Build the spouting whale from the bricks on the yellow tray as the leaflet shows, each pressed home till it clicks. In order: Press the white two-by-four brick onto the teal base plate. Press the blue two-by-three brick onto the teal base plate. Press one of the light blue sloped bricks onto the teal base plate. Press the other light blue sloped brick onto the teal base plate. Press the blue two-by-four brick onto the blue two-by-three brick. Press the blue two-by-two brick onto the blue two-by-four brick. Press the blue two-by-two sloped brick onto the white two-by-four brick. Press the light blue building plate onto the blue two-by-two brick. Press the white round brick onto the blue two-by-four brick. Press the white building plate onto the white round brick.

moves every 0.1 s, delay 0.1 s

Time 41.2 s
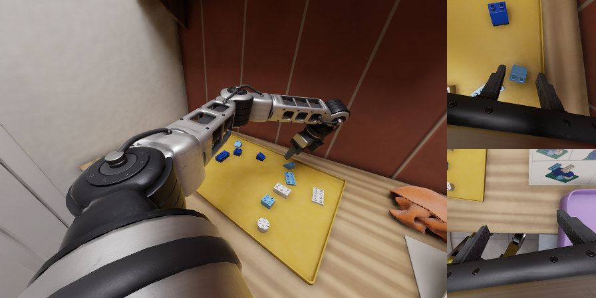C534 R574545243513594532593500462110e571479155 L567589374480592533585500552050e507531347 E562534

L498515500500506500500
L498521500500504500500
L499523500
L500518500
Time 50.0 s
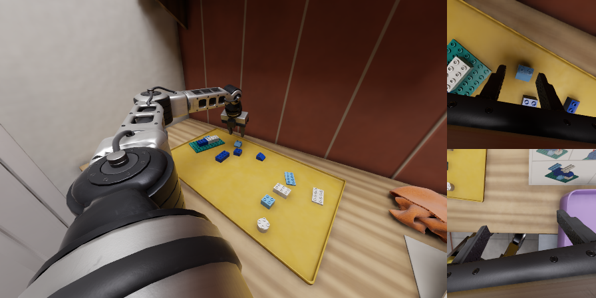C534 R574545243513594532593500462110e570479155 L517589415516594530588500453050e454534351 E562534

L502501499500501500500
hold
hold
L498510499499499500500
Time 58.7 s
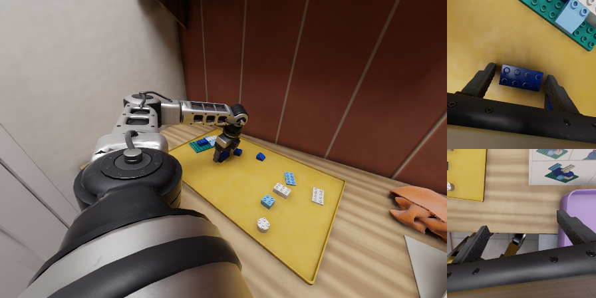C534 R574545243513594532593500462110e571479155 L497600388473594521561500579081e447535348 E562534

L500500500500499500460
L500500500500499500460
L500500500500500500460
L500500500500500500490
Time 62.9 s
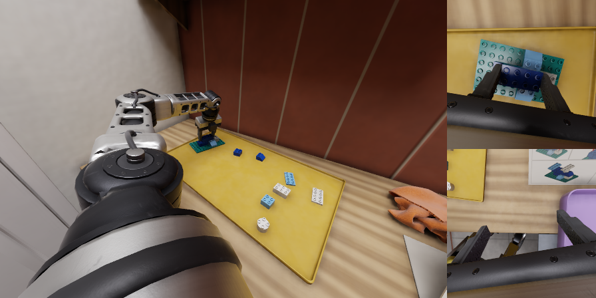C534 R574545243513594532593500462110e571479156 L478594420482594530584499555063e444534347 E562534

L500507500
L500502500
L500501500
hold
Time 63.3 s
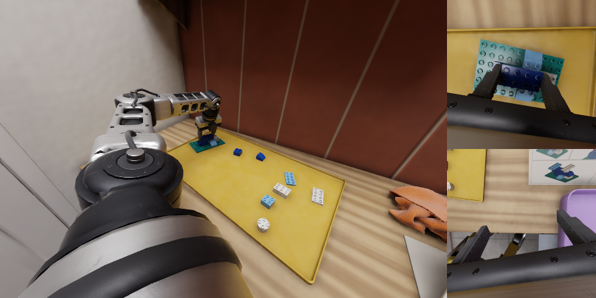C534 R574545243513594532593500462110e571479155 L478594419481594530584499555062e444534347 E562534

hold
L500501500499500500514
hold
hold
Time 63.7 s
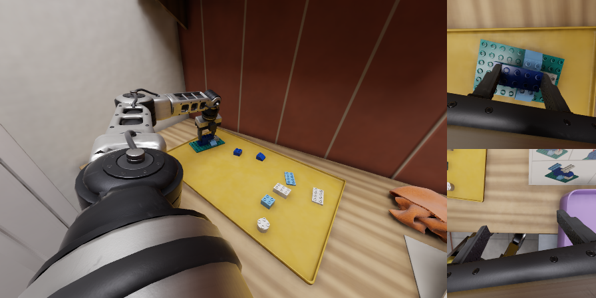C534 R574545243513594532593500462110e571479155 L478594419482594529584500555077e444534347 E562534

hold
L500498500
L501489499500501500500
L504481498500505500500
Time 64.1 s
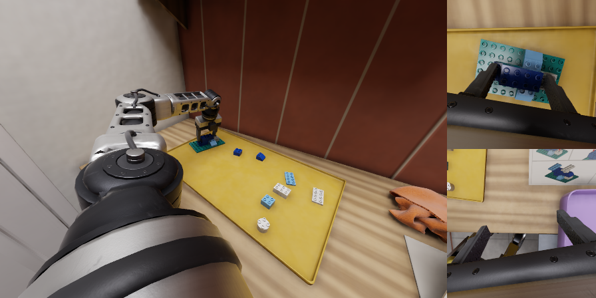C534 R574545243513594532593500462110e571479155 L478594419482594528584500555076e444534347 E562534

L515484492500515500500
L528491485500524500474
L537496480500529500500
L541498477500531500500
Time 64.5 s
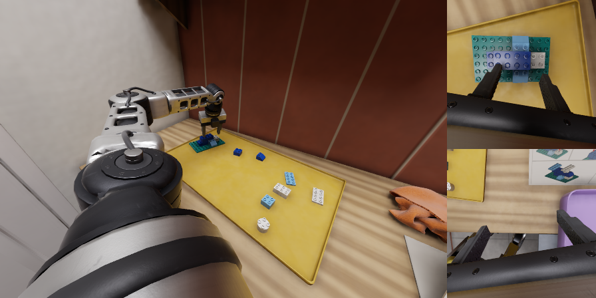C534 R574545243513594532593500462110e571479155 L489587413492594533597500525050e441533345 E562534

L544500476500531500500
L544502476500531500500
L542503476500530500500
L538504478500528500500
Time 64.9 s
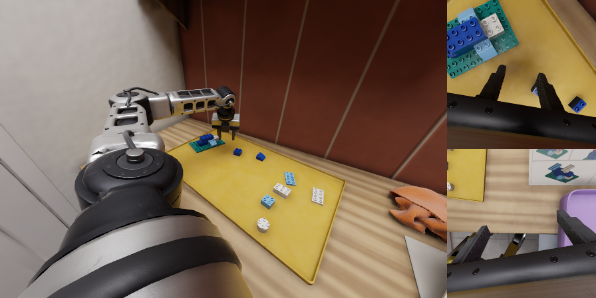C534 R574545243513594532593500462110e570479155 L505588404505594534599500483050e442533346 E562534

L529504483500522500500
L519503489500515499500
L509501495500508499500
hold
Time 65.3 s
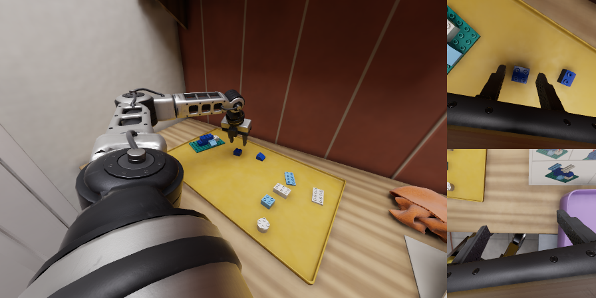C534 R574545243513594532593500462110e571479155 L517589397516594531589500454050e444534347 E562534

L500500500
hold
L499502500
L499511500499500500500
L499520499
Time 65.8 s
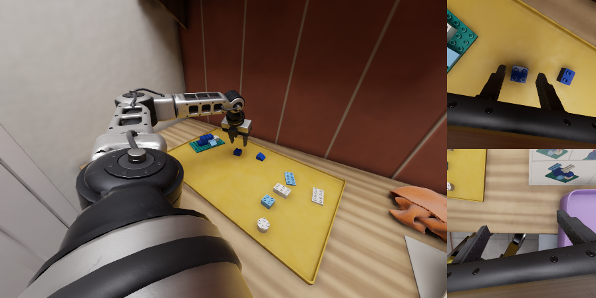C534 R574545243513594532593500462110e571479155 L517591397516594530589500454050e445534347 E562534

L499522499
L500519499
L500513500
L500509500
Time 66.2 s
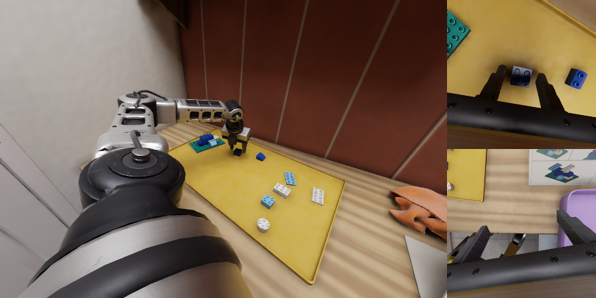C534 R574545243513594532593500462110e571479155 L517599397516594530589500454050e445535347 E562534

L500504500
L501502500
hold
L500500500500500500460
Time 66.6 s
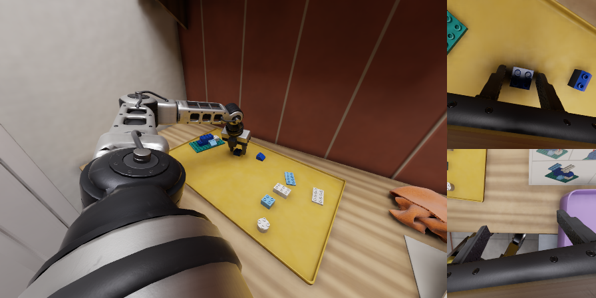C534 R574545243513594532593500462110e571479155 L517601397516594530589500454050e445535347 E562534

L500500500500500500460
L500500500500500500466
hold
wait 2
L500488500
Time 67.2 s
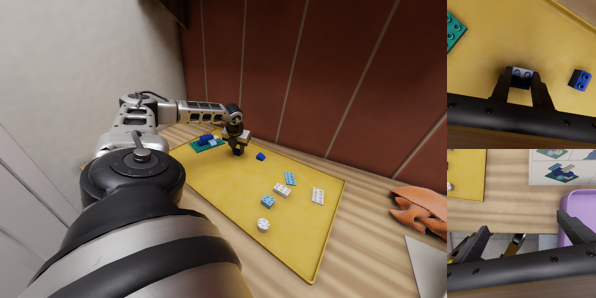C534 R574545243513594532593500462110e571479155 L517601397516594530589500454030e445535347 E562534

L500474500
L500462499
L498456500500501500500
L488455504500505500500
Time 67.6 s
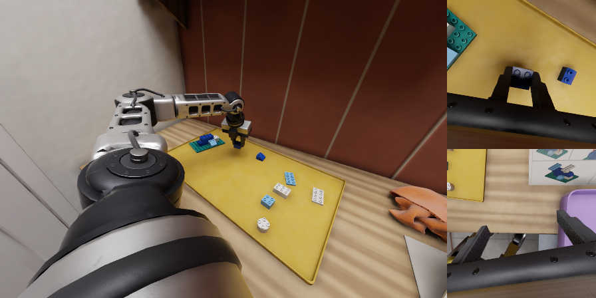C534 R574545243513594532593500462110e570479155 L516585397516594530589500454030e444534346 E562534

L476460508500510500500
L465473512500513500500e479498489
L457485514500514500500e477501488
L454496515500513500500
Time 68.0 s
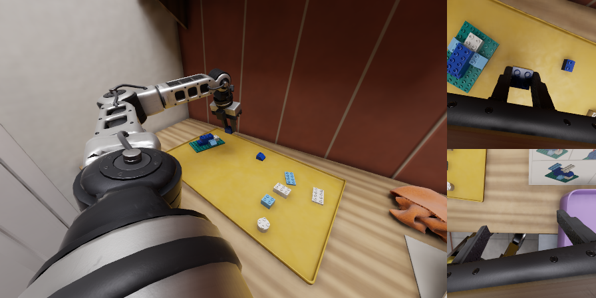C534 R574545243513594532593500462110e570479155 L505573401520594527581500441030e438532343 E562534

L453504516500512500500
L453512515501512501500
L455516515501512501500
L459521513500512500500
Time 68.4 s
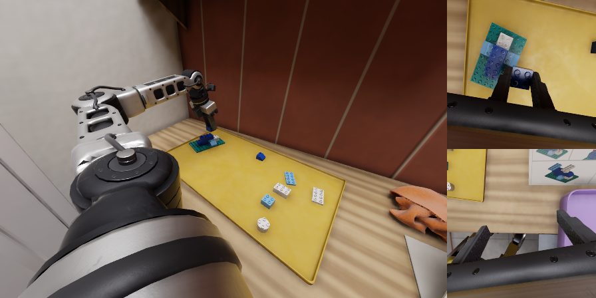C534 R574545243513594532593500462110e570479155 L484576407525594523568500427030e429532337 E562534

L465524512500511500500
L474522509501509500500
L482517505501507501500
L491510502
